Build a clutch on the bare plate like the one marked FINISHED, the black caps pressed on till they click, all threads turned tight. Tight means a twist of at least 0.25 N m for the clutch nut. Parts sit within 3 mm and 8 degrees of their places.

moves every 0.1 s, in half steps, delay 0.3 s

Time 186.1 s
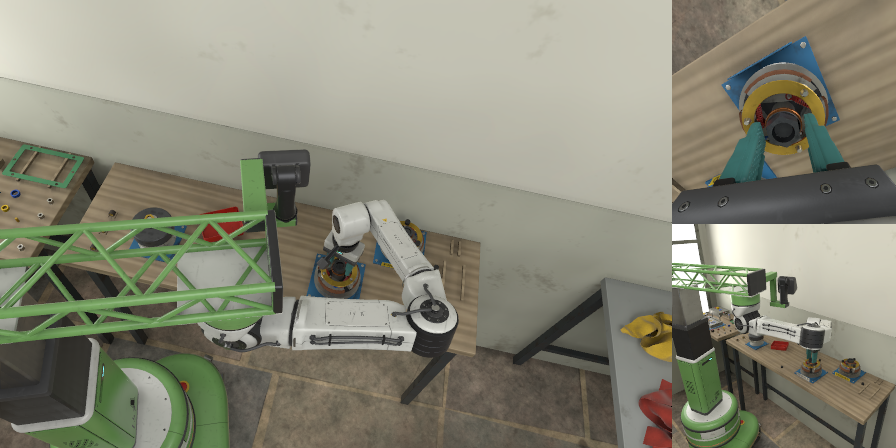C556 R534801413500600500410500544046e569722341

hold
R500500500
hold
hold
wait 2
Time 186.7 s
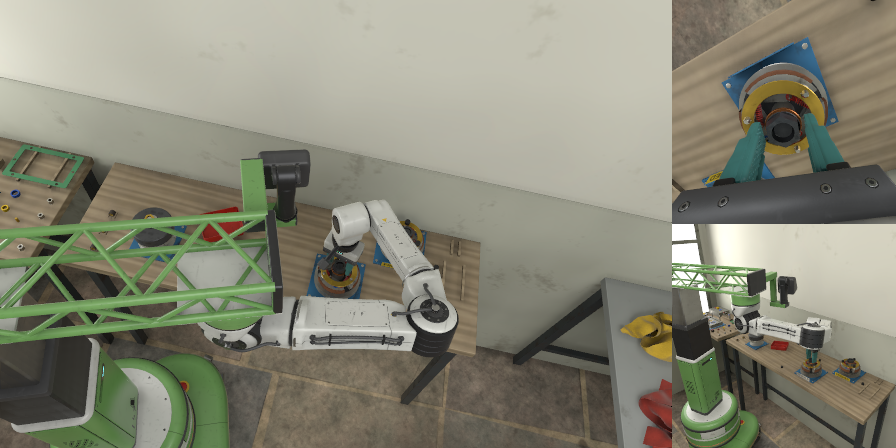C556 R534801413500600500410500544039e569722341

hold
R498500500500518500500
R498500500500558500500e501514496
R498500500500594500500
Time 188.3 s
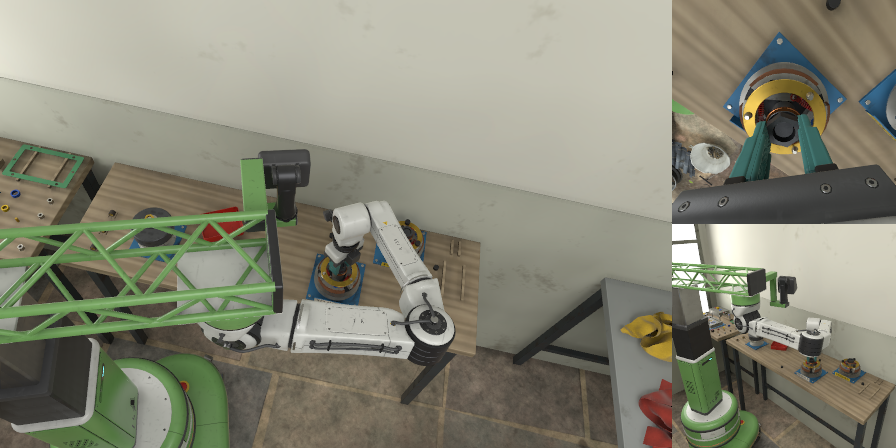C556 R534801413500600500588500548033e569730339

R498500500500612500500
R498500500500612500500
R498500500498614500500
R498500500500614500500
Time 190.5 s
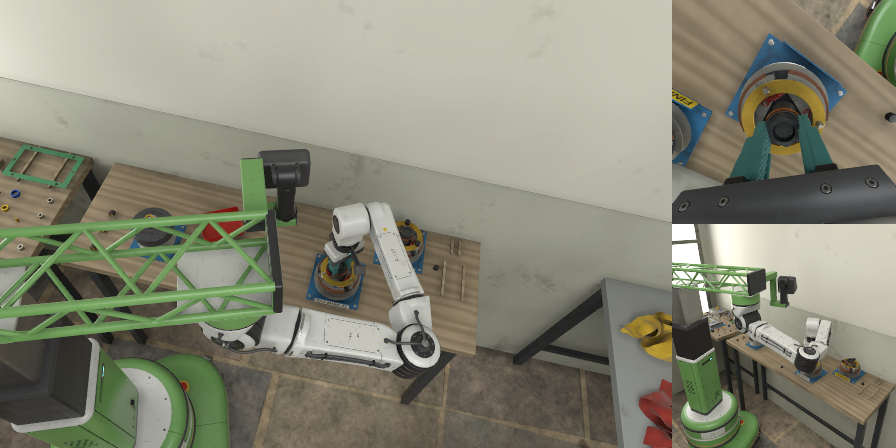C556 R534802413500600500416500445035e566748337

R500498500500462500500
R500498500500414500500
R500498500500386500500
R500500500500380500500
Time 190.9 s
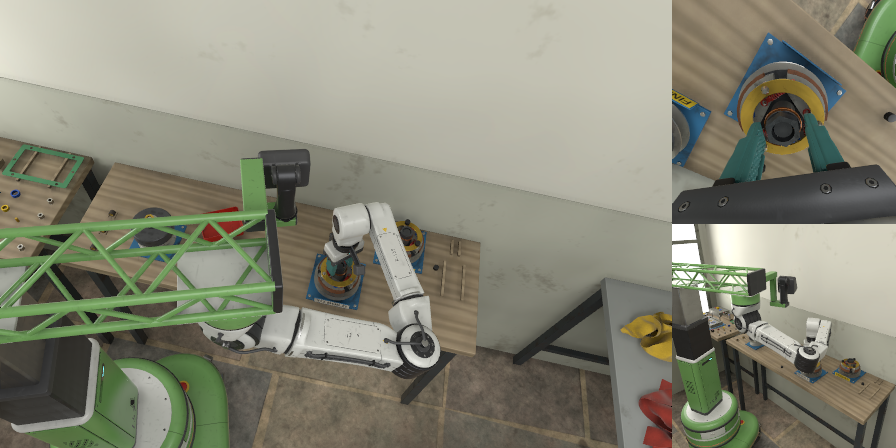C556 R534802413500600500418500443046e566747337

R500500500500380500500
R500500500500380500500
R500498500502378500500e502482500
R500498500502378500500
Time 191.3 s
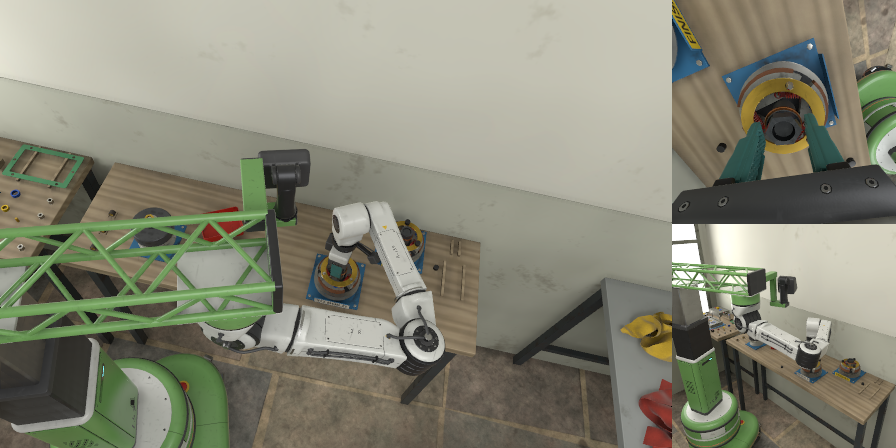C556 R534802413500600499495499400046e568740338

R500500500500378500500
R500500500500380500500
R500500500500380502500
R498498500500378502500
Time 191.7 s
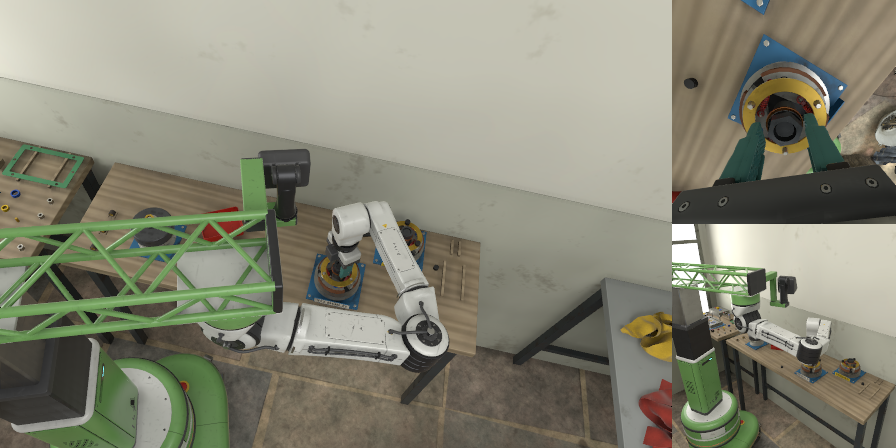C556 R534802413500600500573500432046e568736338

R500498500500378500500
R500500500502380500500
R500500500500380500500e502488500
R500500500500378500500
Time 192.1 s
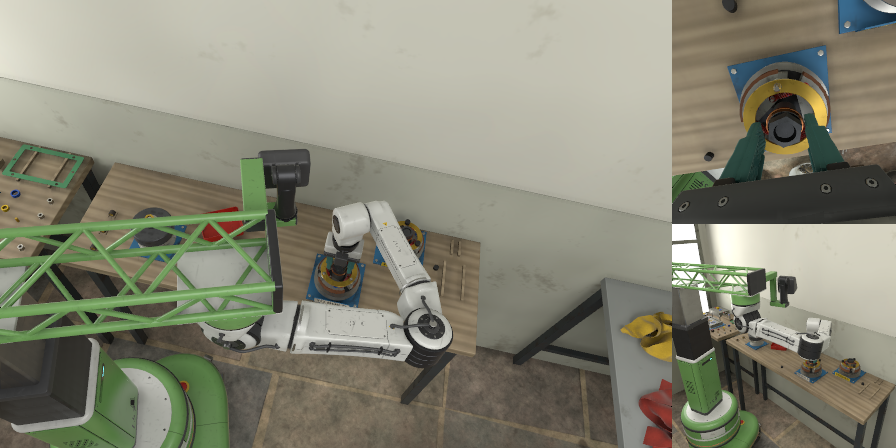C556 R534802413500600499600500502046e569731339

R498498500500378500500
R500498498500380502500
R500498500500380502500
R500500500500378500500
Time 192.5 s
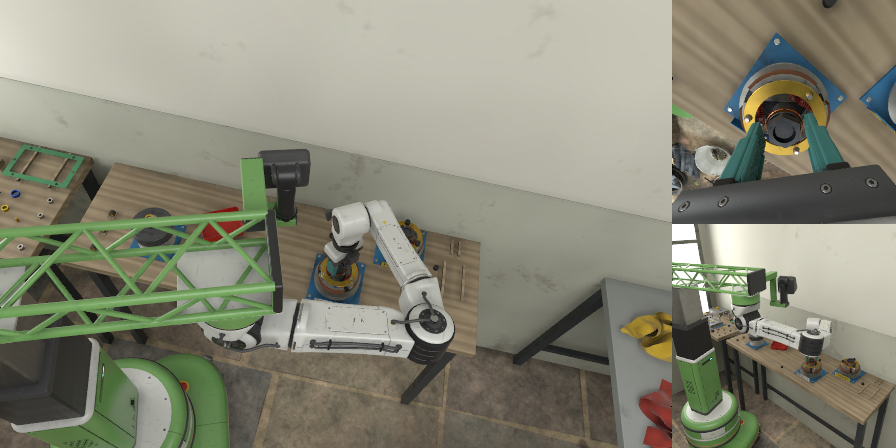C556 R534802413500600500563500578046e569728340

R500500500500378500500
R500500500500378500500e502496500
R500500500500380500500
R498500500500382500500
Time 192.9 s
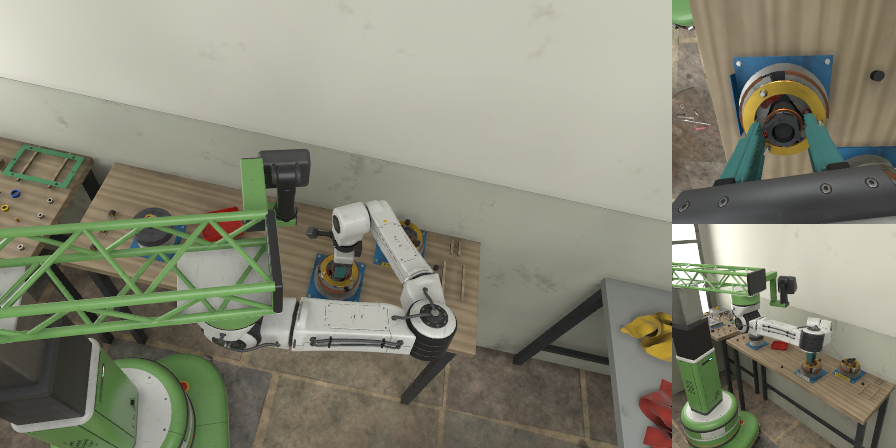C556 R534802413500600499481501598046e569724341

R500498500500418502500
R500498500500464502500
hold
hold
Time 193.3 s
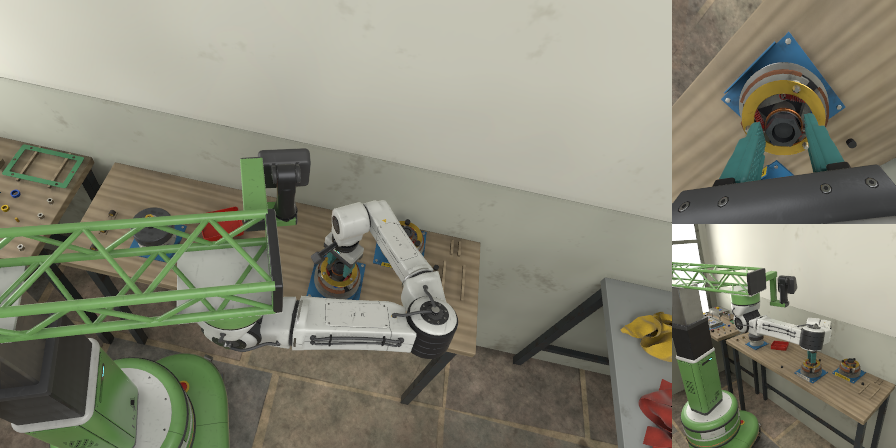C556 R534802413500600499412500548046e569723341

R500500500500500500474
hold
hold
hold
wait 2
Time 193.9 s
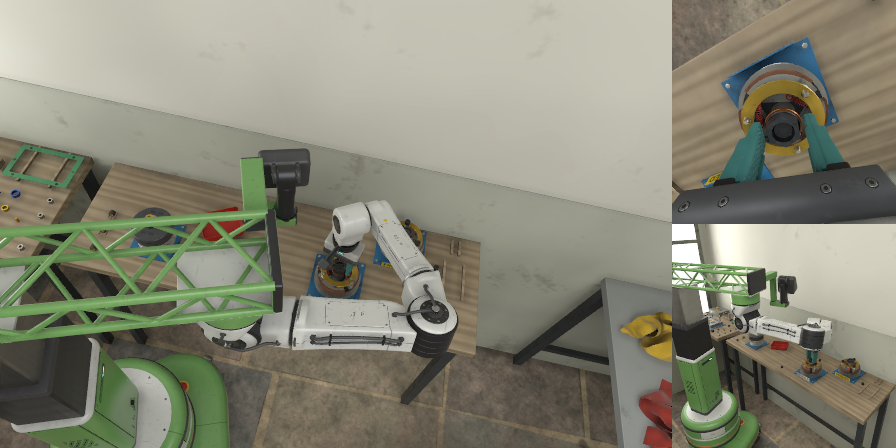C556 R534802413500600499411500545046e569723341

hold
hold
R498498500500504500500
R498498500500538500500
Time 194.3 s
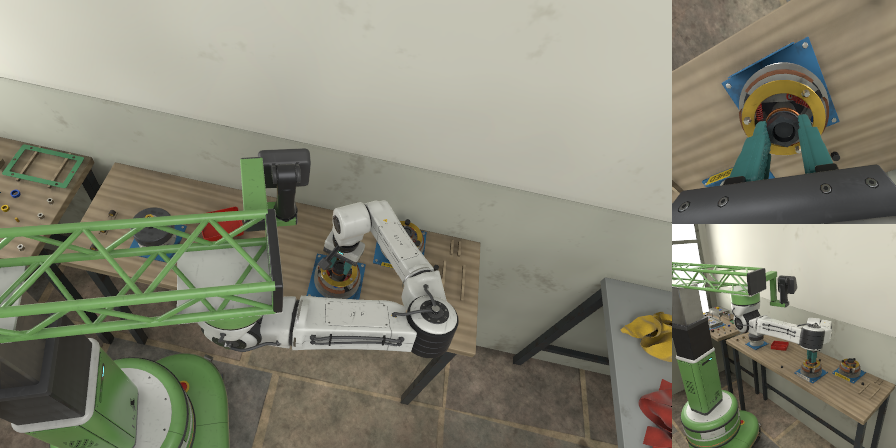C556 R534802413500600499411500545033e569723341

R498500500500580498500
R498500500500604498500
R498500500500612498500
R498500500500614500500
R498500500500614500500
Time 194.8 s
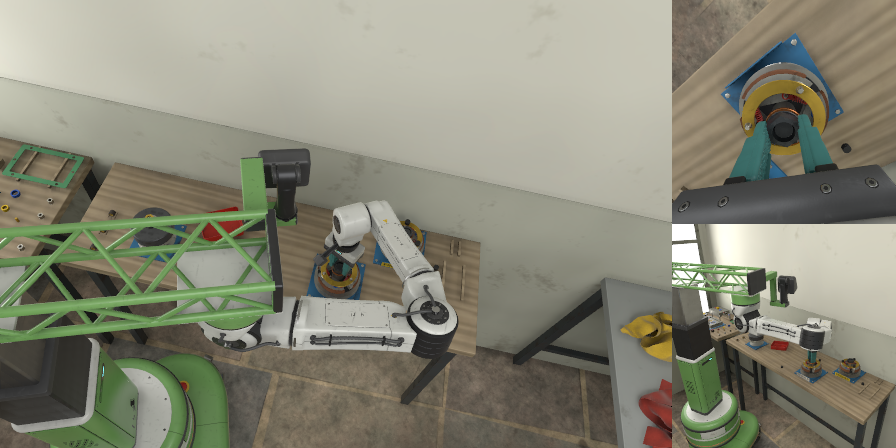C556 R534802413500600500433500574033e569724341

R498500500498612500500
R498500500498612500500e501520496
R498500500498614500500
R498500500498614500500
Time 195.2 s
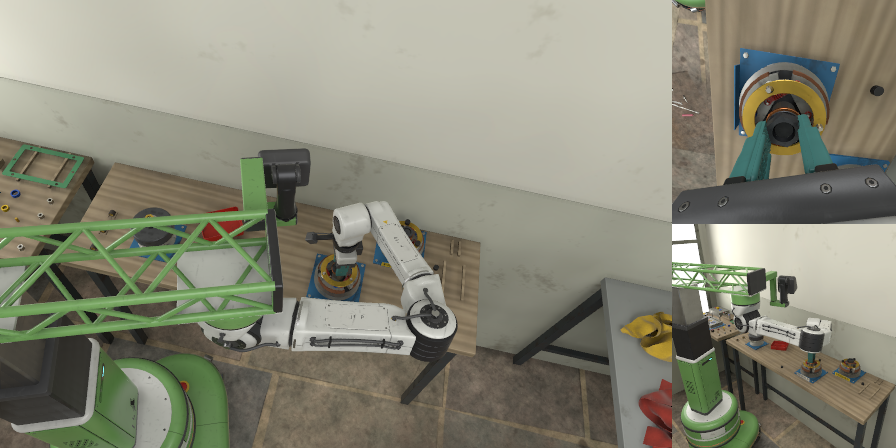C556 R534802413500600500516500599033e569726340

R498500500498614500500
R498500500498614500500
R498500500498614500500
R498500502498612500500e500522498
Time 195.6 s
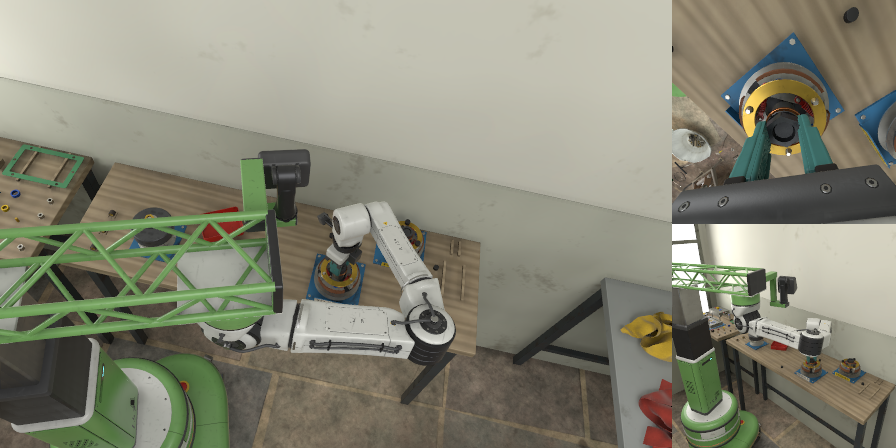C556 R534802413500600500576500565033e569729339

R498500502498612500500
R498500502498614500500
R498500500498614500500
R498500500500614500500
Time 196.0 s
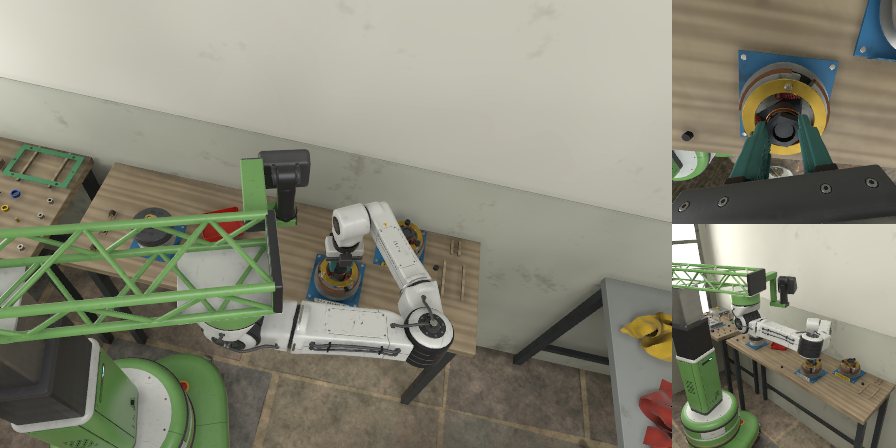C556 R534802413500600500599500490033e569733338

R498500500500614500500
R498500500500612500500e497526495
R498500502500612500500
R498500502500612500500
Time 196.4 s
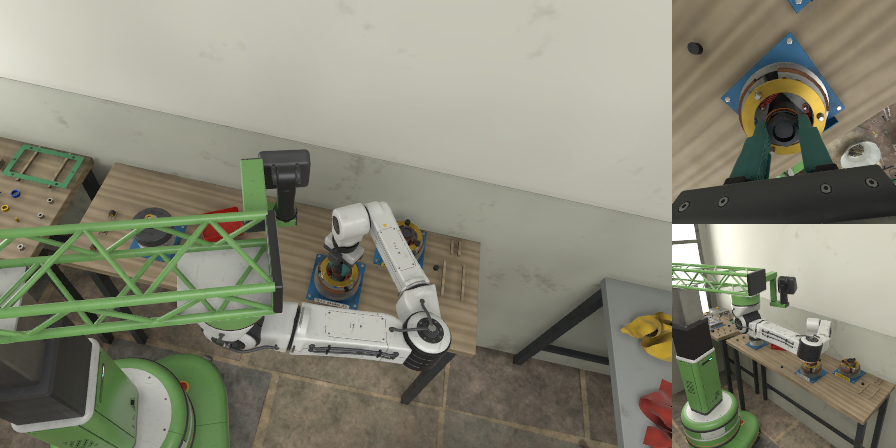C556 R534802413500600500561500421033e568737338

R498500500500612500500
R498500500500612500500
R498500500500612500500e492534497
R498500500500610500500
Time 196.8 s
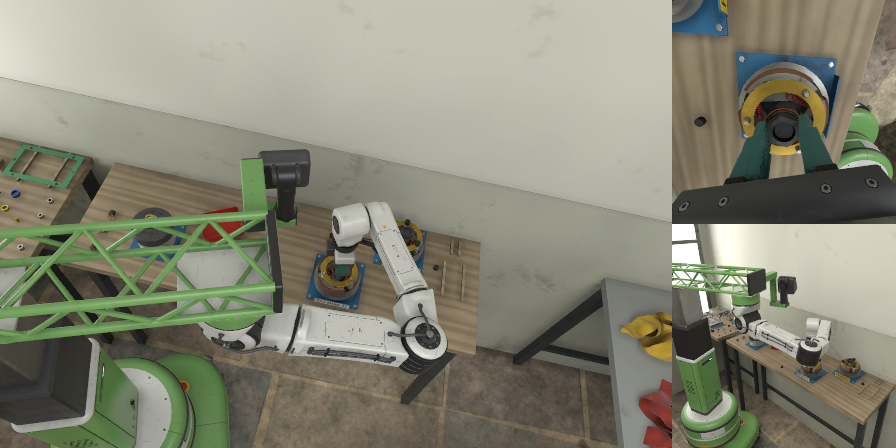C556 R534802413500600500485500401033e567742337

R498500500500578500500
R498500500500534500500
hold
hold
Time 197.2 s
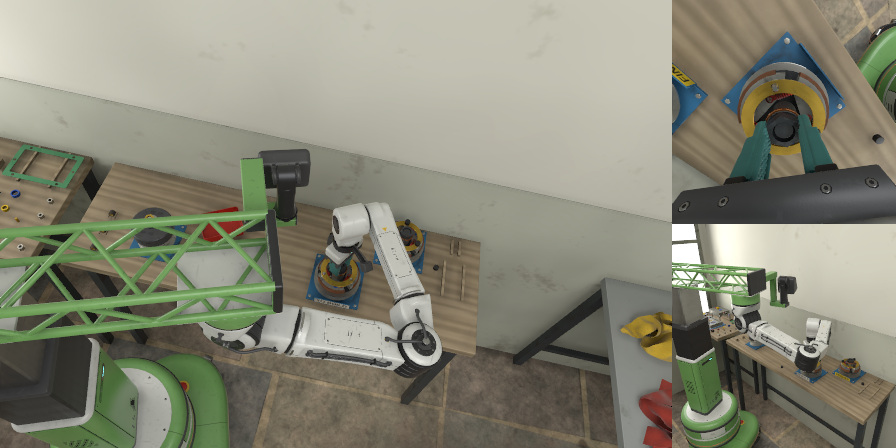C556 R534802413500600500420500440033e566748337

R498500500500500500513
hold
hold
hold
R500498500
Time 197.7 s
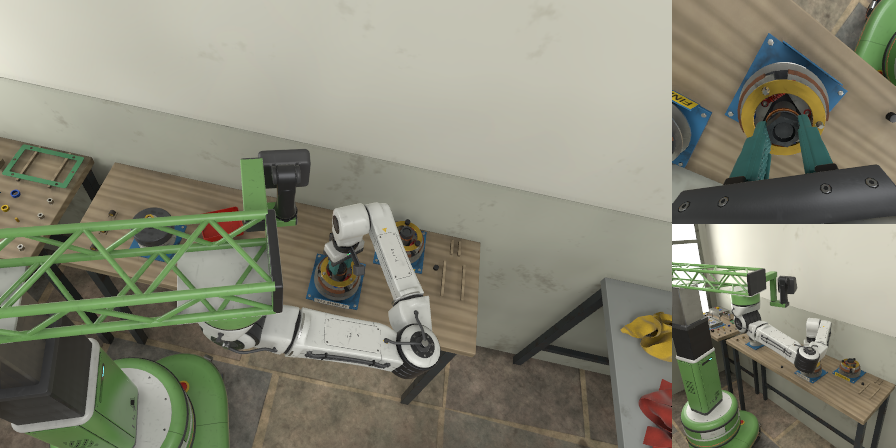C556 R534802413500600500416500446033e566748337

hold
R500498500500482500500
R500500500500440500500
R500500500500402500500
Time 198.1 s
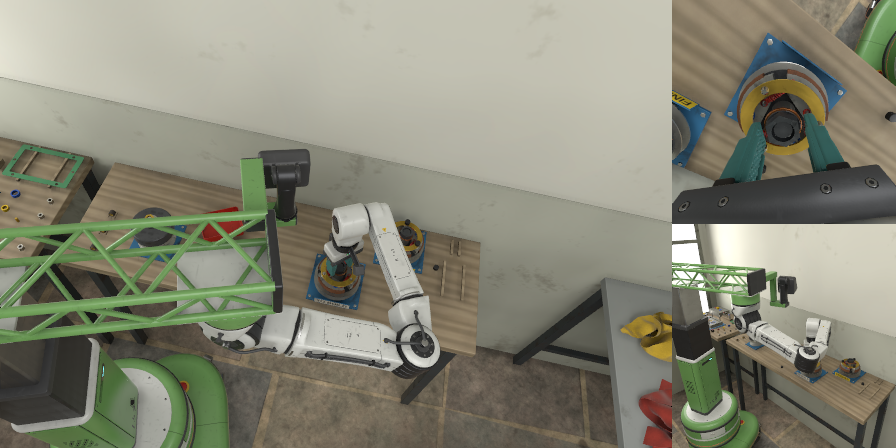C556 R534802413500600500416500446046e566748337

R500500500500386500500
R500500500500384502500
R500498500500384500500
R500498500500384500500
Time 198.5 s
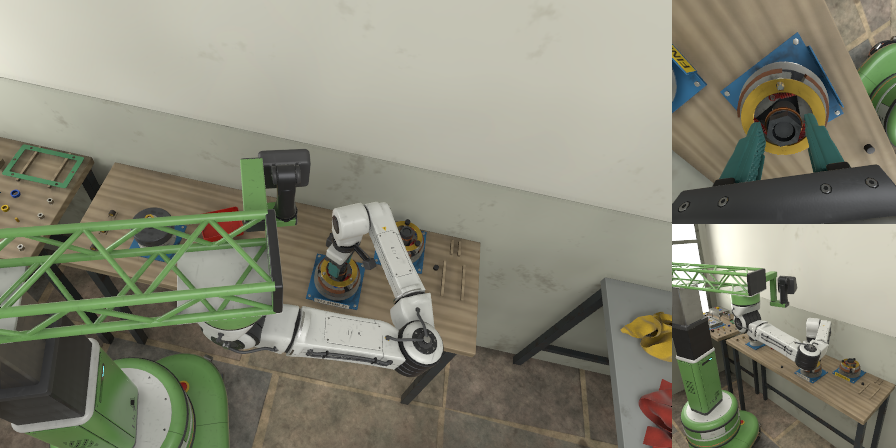C556 R534802413500600500471500404046e567743337

R498498500500384500500
R500500500500384500500e504482501
R500500500500384502500
R500500500500384502500
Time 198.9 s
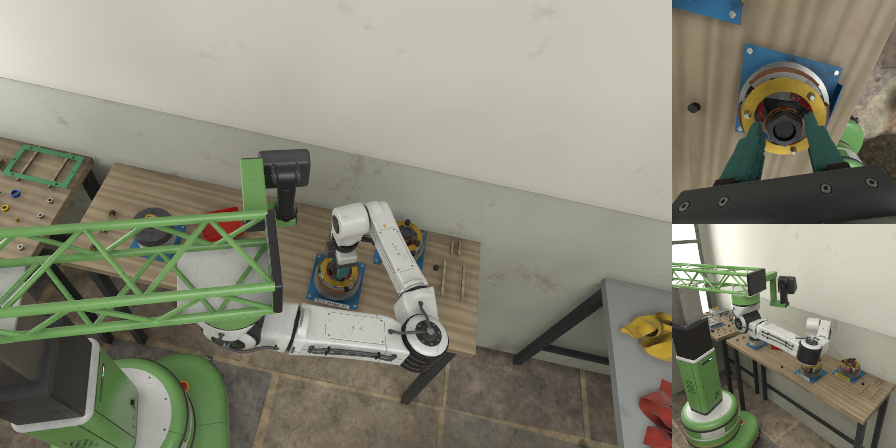C556 R534802413500600499542499409046e568737338

R500498500502384500500
R500500500502384500500
R500500498500384500500
R498500500500384500500
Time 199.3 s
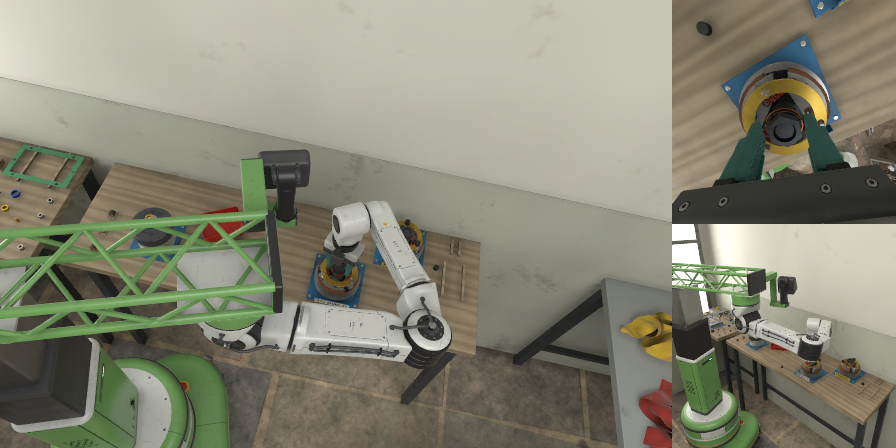C556 R534802413500600500598500480046e569733339

R500498500500384500500
R500498500500384502500e499490504
R500498500500384502500
R500500500500384500500
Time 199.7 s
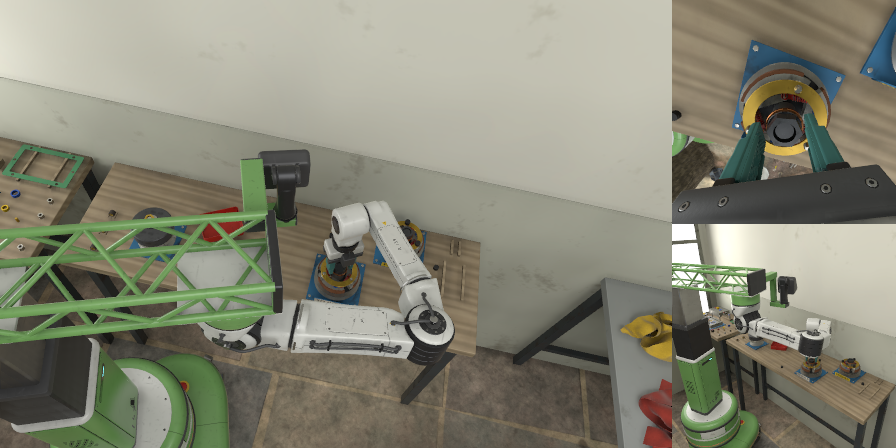C556 R534802413500600500586500551046e569729340

R500500500500384500500
R500500500500400500500
R500500500500444500500
hold
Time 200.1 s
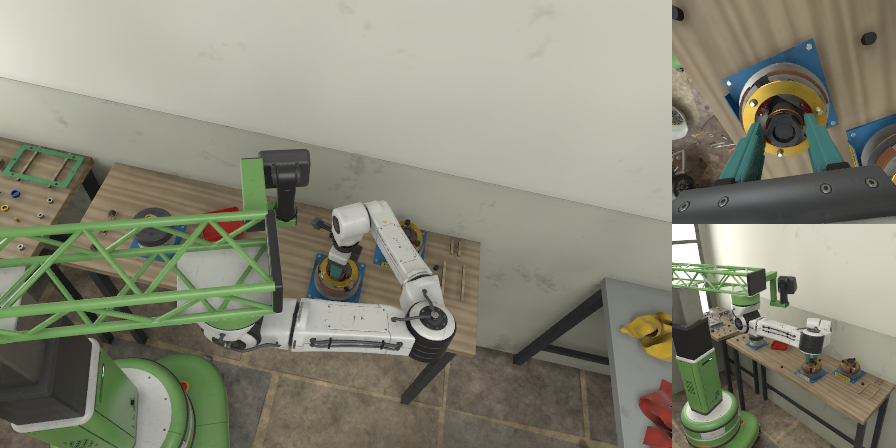C556 R534802413500600499520501598046e569726341

hold
R500498500500500500474
hold
hold
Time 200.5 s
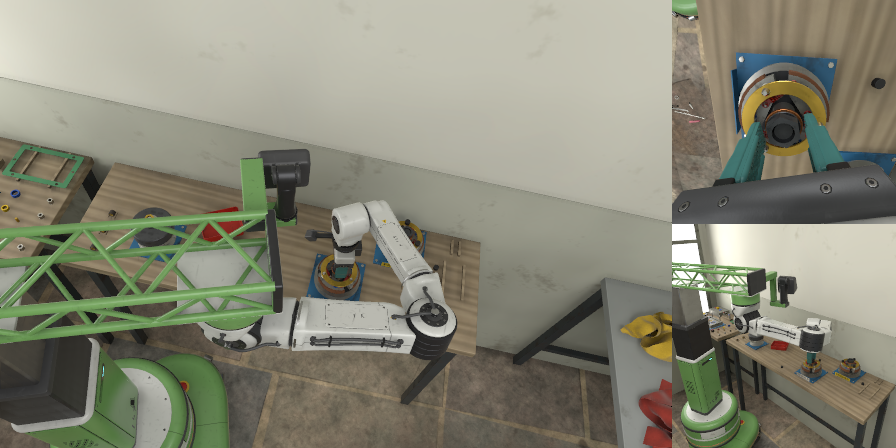C556 R534802413500600499495501600046e569725341

hold
hold
hold
R498500500502502500500
R498500500502532500500
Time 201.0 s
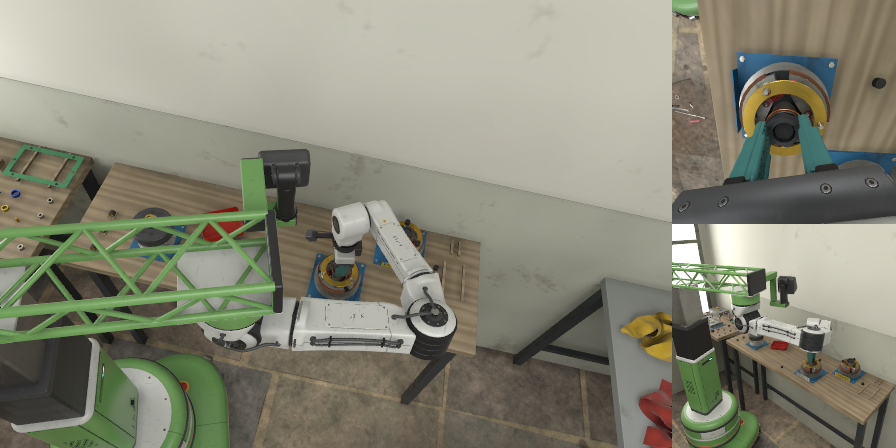C556 R534802413500600499495501600034e569725341

R498500500500572500500
R498500500500596500500
R498500500500600500500e499522496
R498500500500600500500
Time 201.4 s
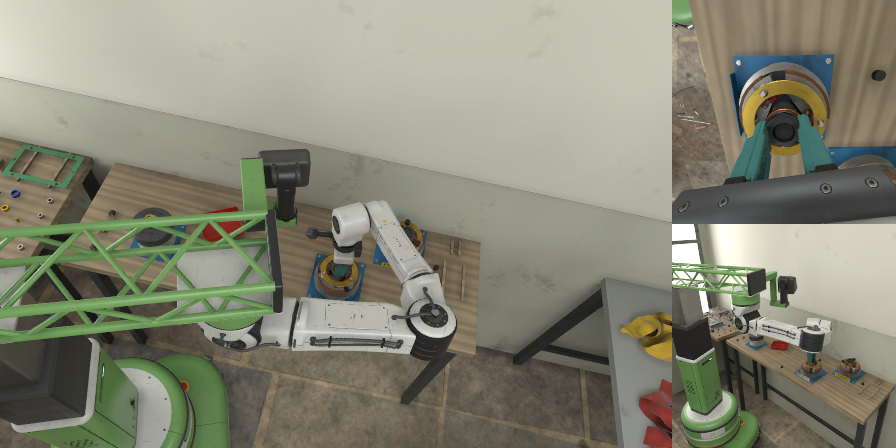C556 R534802413500600499518501598033e569726341

R498500500500602500500
R498500500500602500500
R498500500500602500500
R498500500500602500500
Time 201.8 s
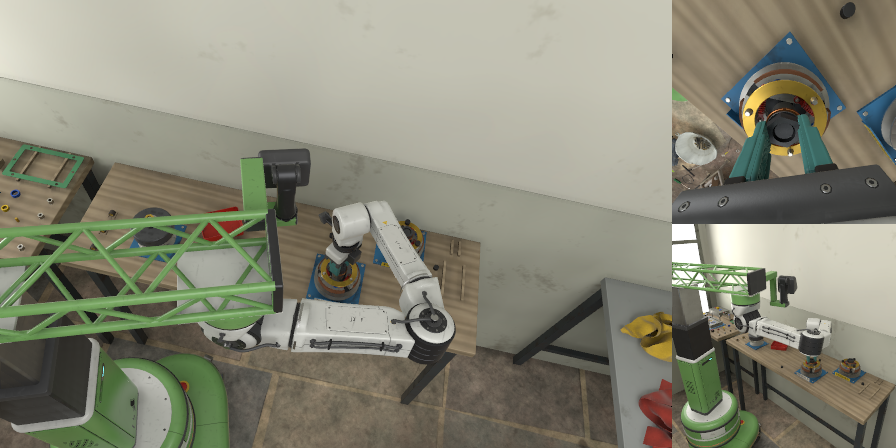C556 R534802413500600499579500562033e569729340

R498500500500602500500
R498500500500602500500
R498500500500600500500
R498500500498600500500
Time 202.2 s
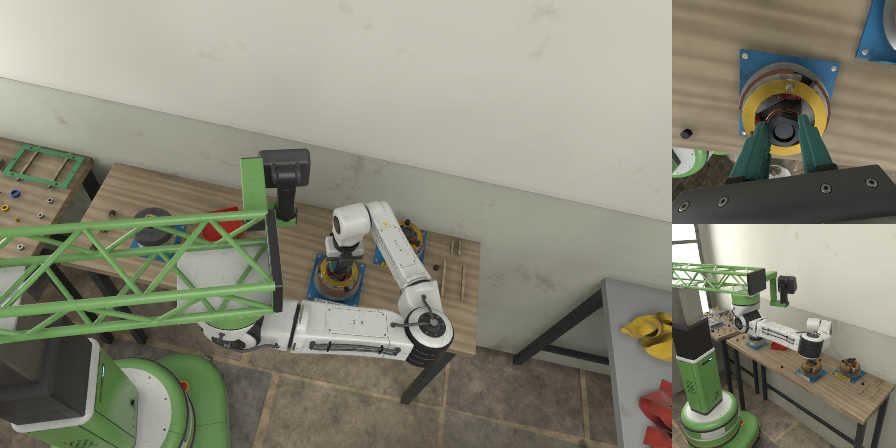C556 R534802413500600500600500494033e569732339

R498500500498600500500e498522500
R498500500498584500500
R498500500498560500500
R498500500498546500500
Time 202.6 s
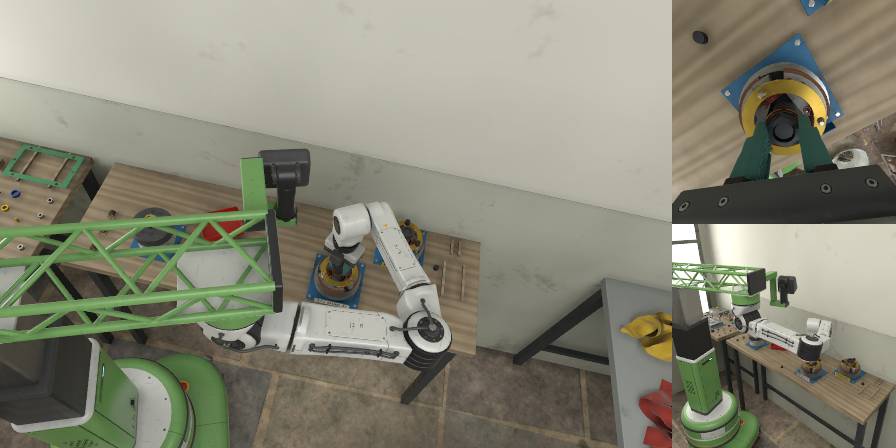C556 R534802413500600500571500430033e568736338

R498500500498542500500
R498500500498542500500
R498500500498542500500
R498500500498542500500
